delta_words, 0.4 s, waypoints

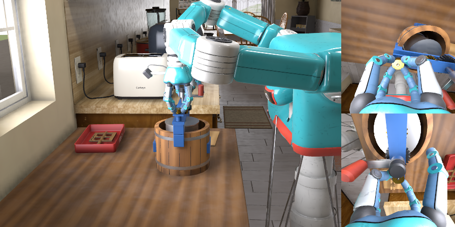R 37 315 1319, 0 100 0, -58 0 81, 20, tips 0 -16 122, 76 0 121, 0 18 123, -76 0 122. L 15 314 1154, 0 100 0, -73 0 68, 21, tips 0 18 122, 18 0 123, 0 -17 122, -17 0 122. Base. Camera 534, -1 28 96, 100 3 0

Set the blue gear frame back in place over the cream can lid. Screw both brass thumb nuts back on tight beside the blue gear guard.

R up 1 open 8t500495500i502500499m500503499r500500500 L up 1 tipaway 0 open 6t500503500i503500500m500497500r497500500 B500500500
